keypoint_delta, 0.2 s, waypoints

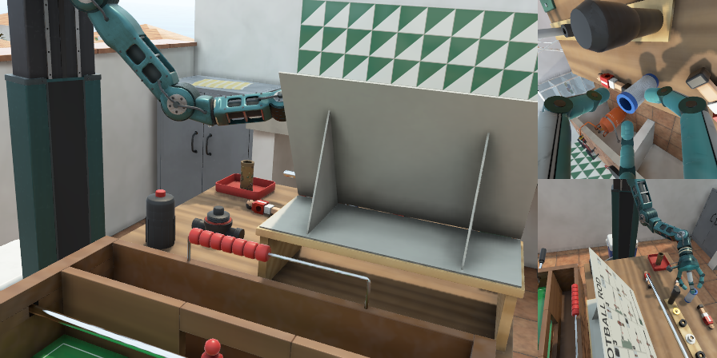R 225 389 1297, 63 76 -12, -40 45 80, 54, tips 0 -36 152, 30 17 153, -31 18 152. Camera 480, 2 31 95, 100 -6 0

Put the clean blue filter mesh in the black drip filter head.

R505525501502498495498502501t500500500i500500500m499500500
